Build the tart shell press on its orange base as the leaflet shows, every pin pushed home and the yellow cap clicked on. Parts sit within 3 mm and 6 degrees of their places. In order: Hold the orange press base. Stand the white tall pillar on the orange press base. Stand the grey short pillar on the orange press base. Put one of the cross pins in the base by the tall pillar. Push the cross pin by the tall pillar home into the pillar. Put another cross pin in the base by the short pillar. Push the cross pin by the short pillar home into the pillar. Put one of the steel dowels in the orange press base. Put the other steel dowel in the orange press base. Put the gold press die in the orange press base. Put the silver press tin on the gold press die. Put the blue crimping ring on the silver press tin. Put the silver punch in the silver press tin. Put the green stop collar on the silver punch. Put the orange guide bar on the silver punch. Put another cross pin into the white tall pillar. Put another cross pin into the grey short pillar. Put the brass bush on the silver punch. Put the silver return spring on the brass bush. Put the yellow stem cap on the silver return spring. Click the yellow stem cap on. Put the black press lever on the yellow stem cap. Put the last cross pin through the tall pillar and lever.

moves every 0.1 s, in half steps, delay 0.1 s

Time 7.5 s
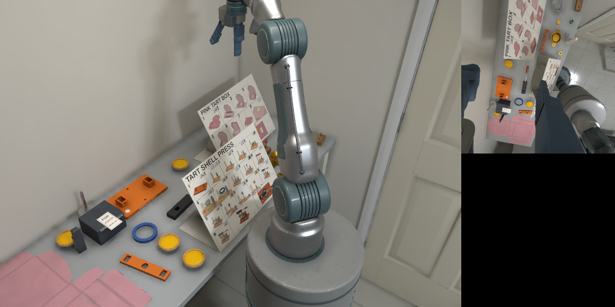C537 R511640586501600500580500440090e539594498

B492446500
B493454500
B495465500
B497479500
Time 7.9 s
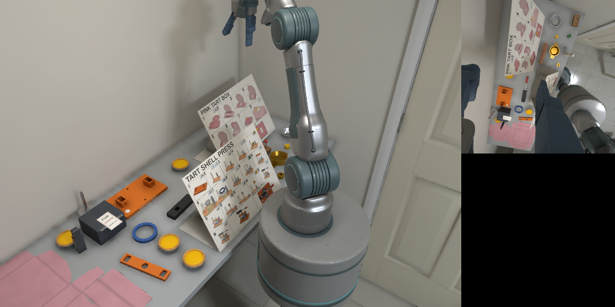C537 R522640609500600499580499440090e551593521

hold
R500496493
hold
hold
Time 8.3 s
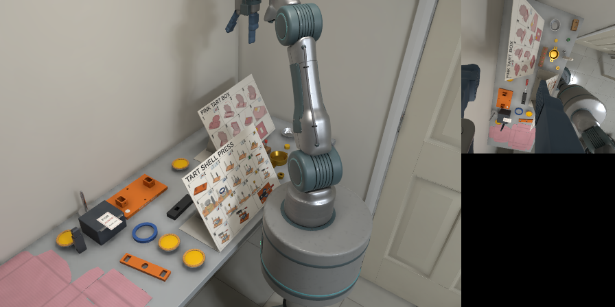C537 R522639611500600500580499440090e551593523

hold
hold
hold
hold
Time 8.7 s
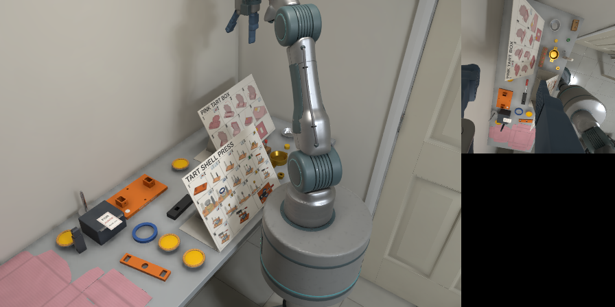C537 R523640612500600500580499440090e551594524

hold
hold
R491506492500500500464
R478518484
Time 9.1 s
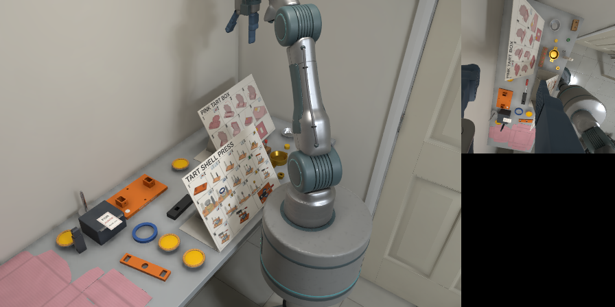C537 R522640611500600500580499440090e551593523

R455538474501506502500
R436556465501516504500
R424566461500526510500
R418572459500534513500
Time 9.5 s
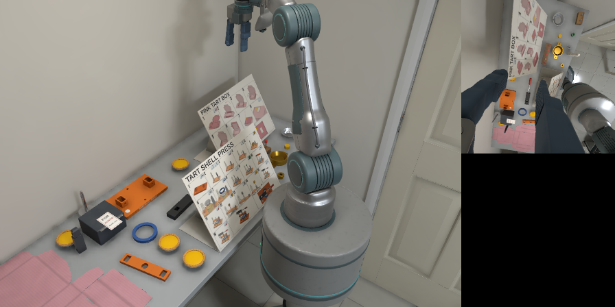C537 R513648607499600500576501436054e549592520

R416574458500540514500
R416574458499540513500
R415574459499542514500
R414576459499542516500
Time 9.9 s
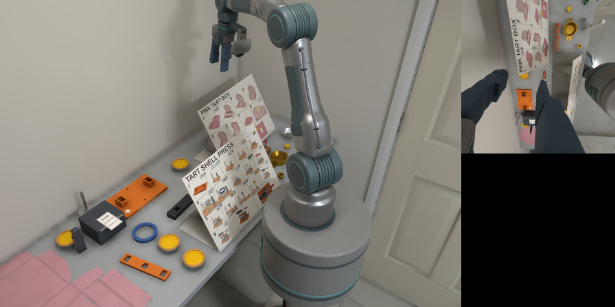C537 R495665599491600501556506417054e546591516

R415576459500544516500
R416576459500544515500
R414574460499542515500
R415574462498542516500
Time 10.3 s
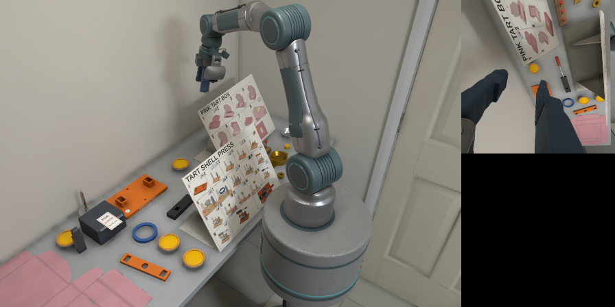C537 R476682591481598505525510404054e541591514

R416576461499542516500
R418576461498540514500
R417576459500538514500
R416576460499536514500
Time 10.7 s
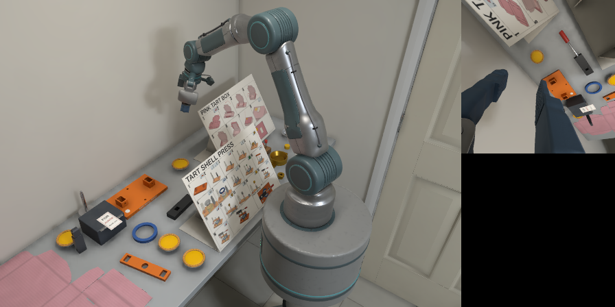C537 R458699583474596511493509401054e533594514

R417576459499534512500
R417576461498532513500
R415576460499530513500
R416576462499530511500
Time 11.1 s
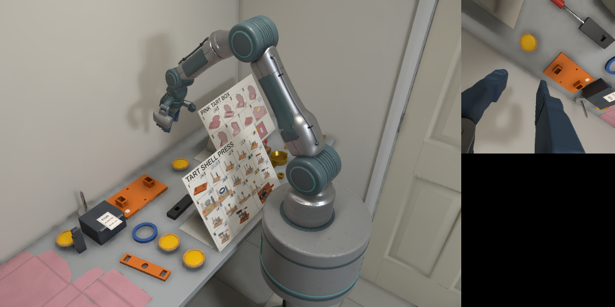C537 R439716575469594517467506406054e520601515

R417576460499526509500
R417576459500524509500
R418576460500522509500
R417578458501518509500
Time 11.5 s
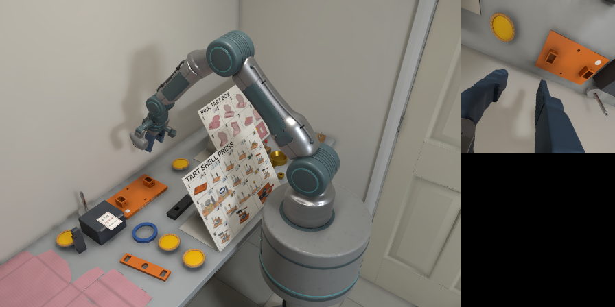C537 R421733566468592523448503415054e504612515

R418578458500510507500
R419576459500504503500
R424572461
R432564466
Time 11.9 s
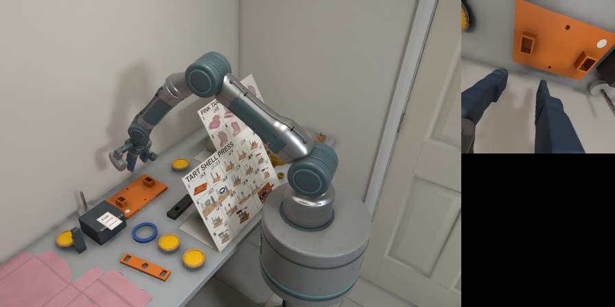C537 R403750558467591525440500420054e489627513

R449546475
R471526484
R488510494
hold
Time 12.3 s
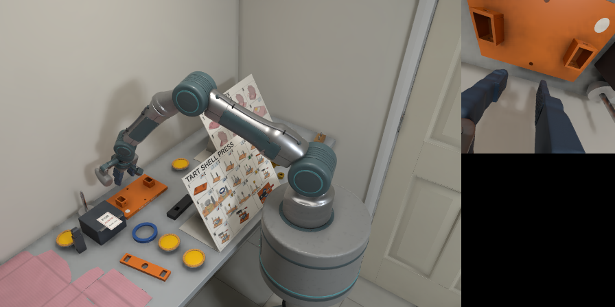C537 R392761552467591525440501420054e480640511

hold
R502496499
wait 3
R503496500
hold
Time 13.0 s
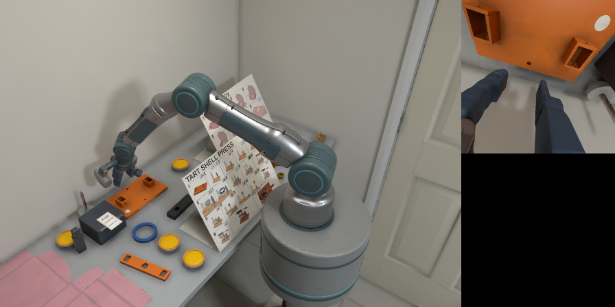C537 R391762552466591525441500420054e480640511

R502496499
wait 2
R497510502
R490524507501500502500
R488534511
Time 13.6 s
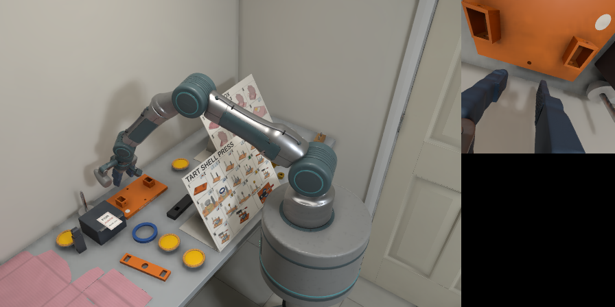C537 R391762552466591525441500420054e480641511

R488534511500500503500
R492528509
R492520506
R494516505
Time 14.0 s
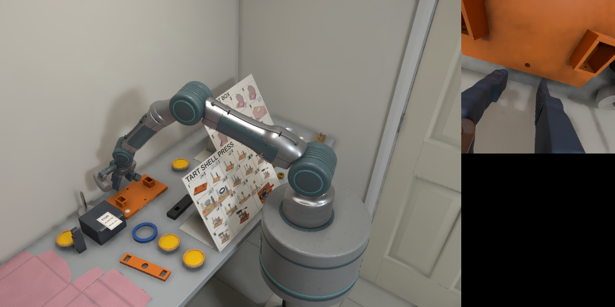C537 R387770555465590525441499420054e477650513

R495514504
R498508501
hold
hold
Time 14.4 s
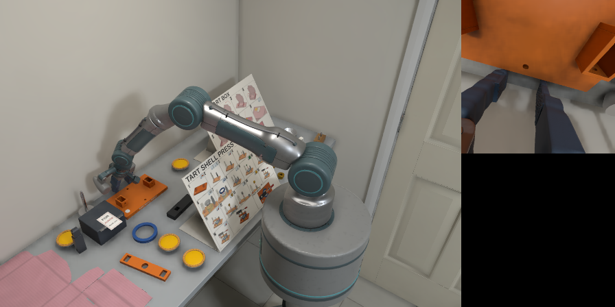C537 R386773556465590525441499420054e476653513

R505496496
R509498496
R510498493
R513498490
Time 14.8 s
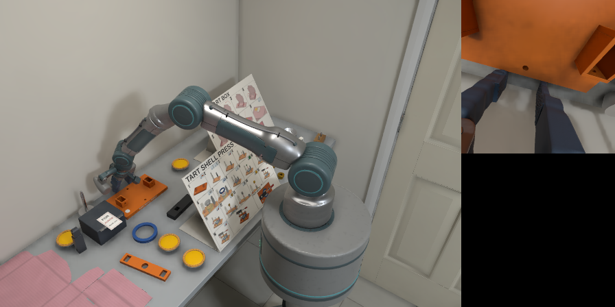C537 R387773555465590525441499419054e476652513

R516498491
R517498490
hold
hold
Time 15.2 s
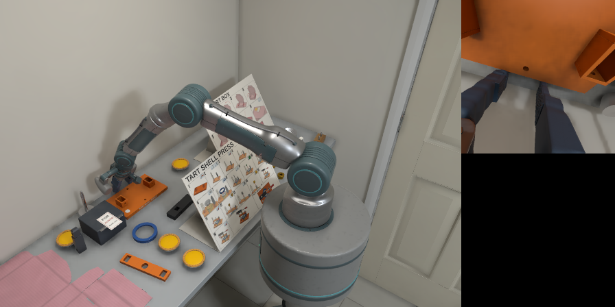C537 R387773555463590525443499418054e477650513

R516500491
hold
hold
R511510492
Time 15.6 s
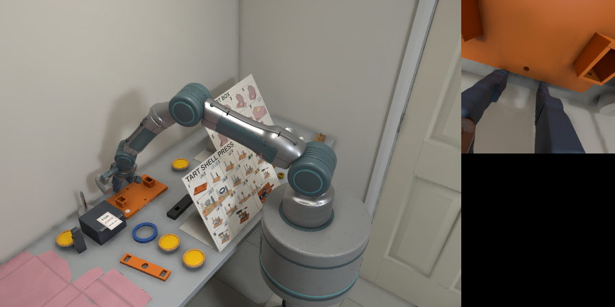C537 R388772554464590525442500418054e477650513

R515512489
R518514487
R521516485
R524520482
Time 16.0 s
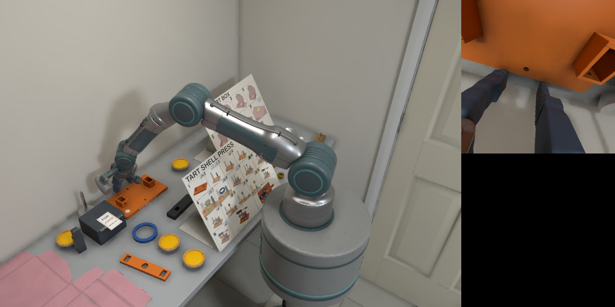C537 R388772554464589526441500419054e477649512

R526520481
R526522481
hold
hold
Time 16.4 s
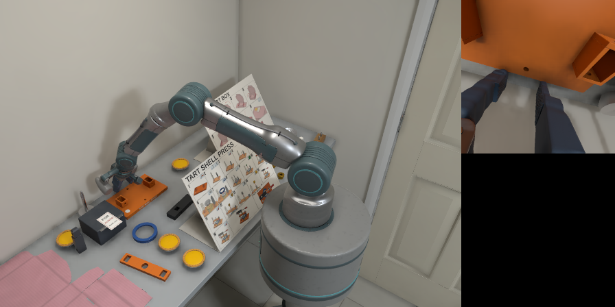C537 R388772554463589527441500419054e477649512

R519518486
R511512492
R502508499
R495498504
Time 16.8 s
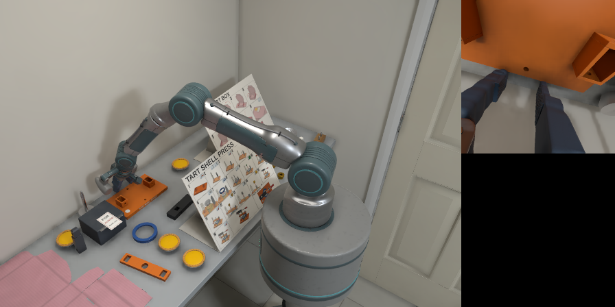C537 R388772554464589526441500419054e477649512

R498480501
R512462496498500501478
R544448499
R572444509
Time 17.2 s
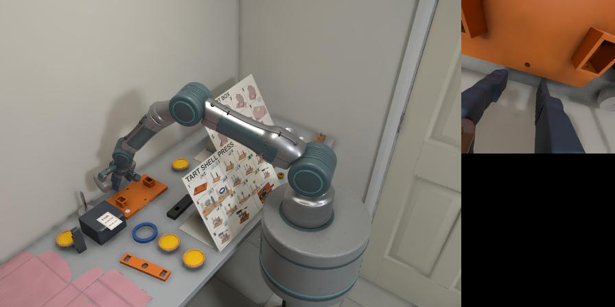C537 R388769554465590525441500419054e478647512

R590442518496502498500
R600440520494502495500
R604438522494502495500
R605438523495502494500
